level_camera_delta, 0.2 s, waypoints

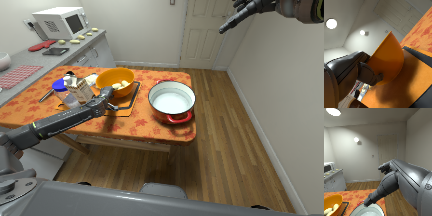R 148 49 302, -59 57 57, 45 -35 82, 81, tips 13 -10 103, 18 89 104, 3 90 105, -11 90 102, -24 88 86. L -306 471 497, -14 80 58, -9 57 -81, 8, tips 14 -32 102, 18 -51 104, 3 -55 104, -10 -55 102, -23 -58 92. Camera 551, 0 77 64, 100 0 0

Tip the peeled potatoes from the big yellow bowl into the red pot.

R500500500 L500502500500500500492t501487495i499508498m500504499r500505500l500502500
